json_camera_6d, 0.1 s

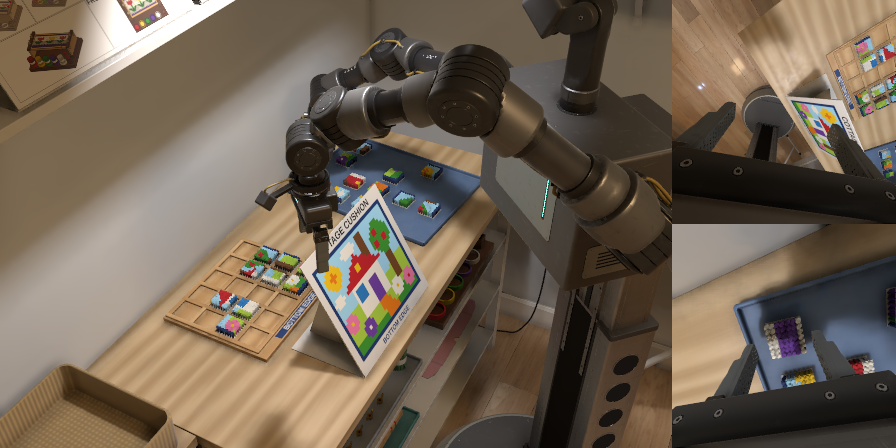R -62 -143 2259, -11 71 69, 62 -50 61, 65. L -41 38 1410, 3 79 61, -29 -58 76, 110. Base. Camera 1330, -3 -79 -61
{"right": {"position": [-0.062, -0.143, 2.259], "rotation": [-0.779, -0.493, 0.386, 0.617, -0.498, 0.609], "gripper": 0.065}, "left": {"position": [-0.041, 0.038, 1.410], "rotation": [-0.957, 0.201, -0.210, -0.289, -0.581, 0.761], "gripper": 0.110}, "base": [0.000, 0.000, 0.000]}

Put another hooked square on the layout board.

{"right": {"position": [-0.061, -0.135, 2.266], "rotation": [-0.777, -0.496, 0.389, 0.621, -0.496, 0.607], "gripper": 0.065}, "left": {"position": [-0.041, 0.038, 1.411], "rotation": [-0.957, 0.200, -0.210, -0.288, -0.582, 0.761], "gripper": 0.110}, "base": [0.000, 0.000, 0.000]}
